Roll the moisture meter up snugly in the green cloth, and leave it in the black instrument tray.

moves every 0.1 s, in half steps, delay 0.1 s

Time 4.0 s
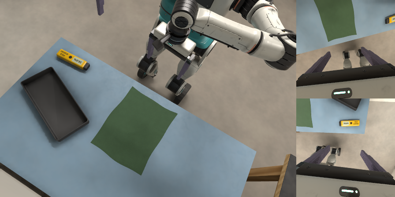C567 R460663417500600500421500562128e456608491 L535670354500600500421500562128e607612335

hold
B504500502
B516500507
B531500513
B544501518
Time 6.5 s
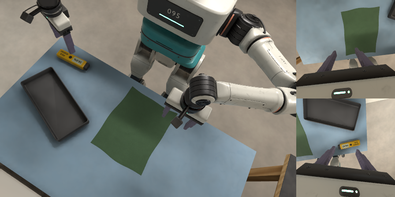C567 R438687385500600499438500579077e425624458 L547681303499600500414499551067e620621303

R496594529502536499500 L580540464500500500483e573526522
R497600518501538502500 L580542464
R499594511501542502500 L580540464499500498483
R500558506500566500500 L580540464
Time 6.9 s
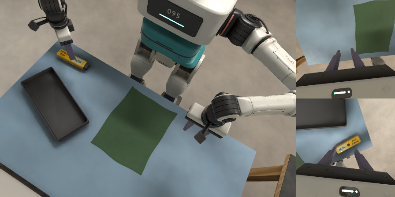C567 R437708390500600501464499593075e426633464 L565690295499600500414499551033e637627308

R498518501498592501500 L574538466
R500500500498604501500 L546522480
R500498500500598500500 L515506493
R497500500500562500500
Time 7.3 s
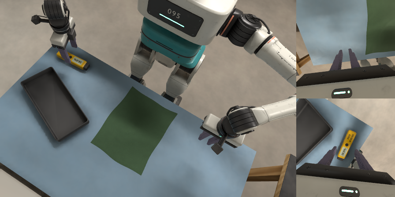C567 R437713391500600500531500595075e426635464 L577697289499600500414500551026e648633314

hold
L500500500
hold
R501504502
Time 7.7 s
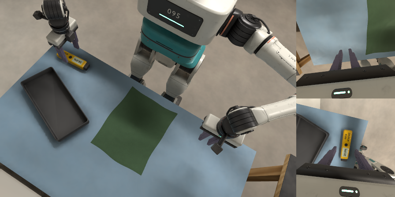C567 R436713391500600500547500588075e426635464 L577697289500600500414500551026e648632314

R504520502499500498500
R506540500
R504546499
R503544500
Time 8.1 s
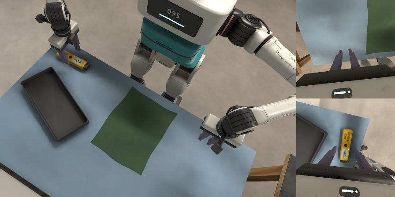C567 R437719391500600500547500588075e426636464 L577697289500600500414500551026e648632314

R500536500
R500528500
R500516500
hold
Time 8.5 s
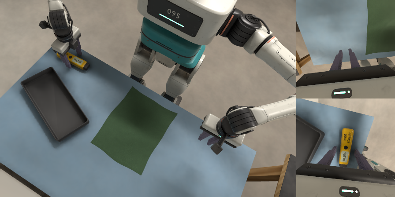C567 R437726391500600500547500588075e425637462 L577697289500600500414500551026e648632314

hold
R500500500500500500460
R500500500500500500460
R500500500500500500460
hold
R500500500500500500460
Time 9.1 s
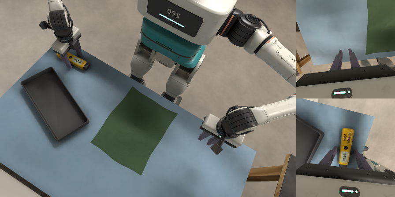C567 R437727391500600500547500588061e425637462 L577697289500600500414500551026e648632314

R500500500500500500460
R503494497500500500490
R511466485500502500490
R522442471500502500490
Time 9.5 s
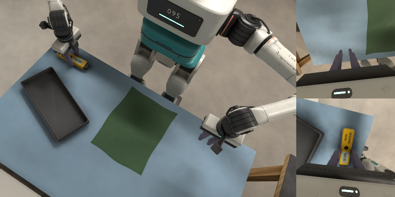C567 R438726391500600500547500588041e425637462 L577697289500600500414500551026e648632314

R541452452
R555478435
R561494427500502500500
R563498426
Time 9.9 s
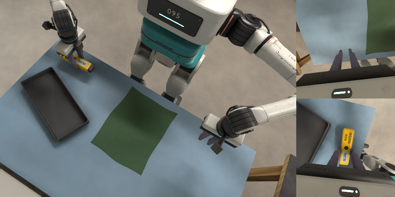C567 R446717381500600500548500588041e422632450 L577697289500600499414500551026e648632314

R563498428497502500500
R563498428
R561498427499504498500
R561500427
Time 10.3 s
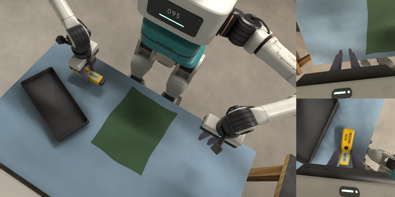C567 R460717365500600500550500587041e423628426 L577697289500600499414500551026e648632314

R561500427
R561498427497502500500
R563498428
R561498427498502501500
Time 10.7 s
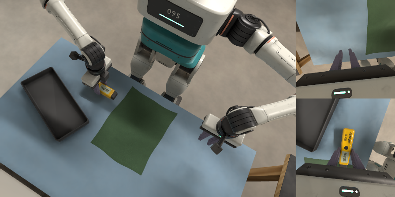C567 R474717349500600500552500586041e429628405 L577697289500600499414500551026e648632314

R561498427500504500500
R560500428e554502428
R561498427497502500500
R561498427497502500500
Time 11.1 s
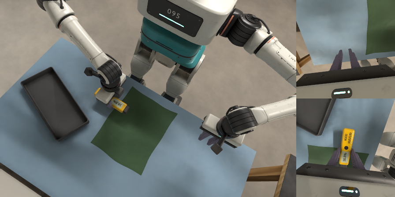C567 R488717333500600501554499584041e441629387 L577697289500600499414500551026e648632314

R563500428497502500500
R560500428497502500500
R558510430
R553522436
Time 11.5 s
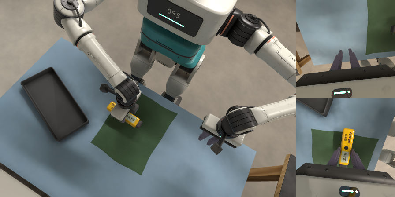C567 R502717317500600500555500583041e456632374 L577697289500600499414500551026e648632314

R535538457
R514546480
R502532493
hold
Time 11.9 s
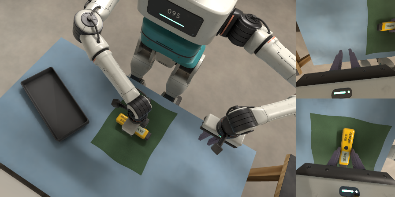C567 R510724307500600500555500583041e468638367 L577697289500600500414500551026e648632314

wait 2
R500500500500500500521
hold
R500500500
hold
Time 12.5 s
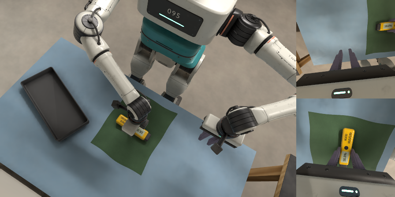C567 R510726307500600499555500583041e468639367 L577697289500600500414500551026e648632314

hold
hold
R500478500 L484504487
R500440500 L456508464
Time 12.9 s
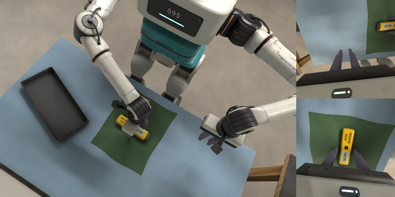C567 R510726307500600499555500583062e468639367 L577697289500600500414500551026e648632314

R497434500500478500500 L438512448
R498466501500438500500 L431514446e426490463
R500494500501412502500 L428514449e425492467
R500502500501404502500 L426514450498502501500e423498471
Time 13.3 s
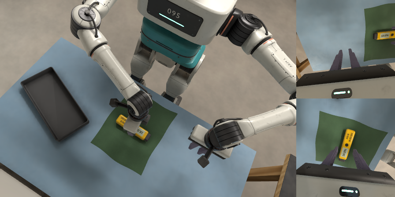C567 R510715307500600499536501593062e466634368 L565699280500600500414500551026e635631306

R478500490501416502490 L423518453e418502475
R434498472500442503500 L423518455
R408498460498460504480 L421518460497500503500
R407500458497464505500 L419520466
